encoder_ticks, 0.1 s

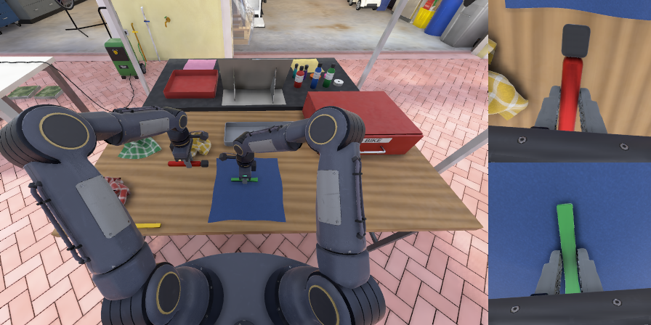R joints -16 57 11 87 -37 51 -40, 492 -3 14, 0 0 -100, 100 0 0, 19. L joints 7 36 11 89 -31 60 -70, 516 228 102, 0 0 -100, -100 0 0, 22. Torso joints 465. Base. Head 0 52. Camera 49 1 693, 62 0 -78, 0 -100 0
1866,2700,2174,3035,1632,2626,1590,19,2122,2463,2170,3062,1694,2728,1246,22,465,0,0,2048,2047,2635

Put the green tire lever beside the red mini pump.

1867,2701,2174,3034,1632,2627,1589,34,2122,2463,2170,3061,1694,2728,1247,18,465,0,0,2048,2047,2634
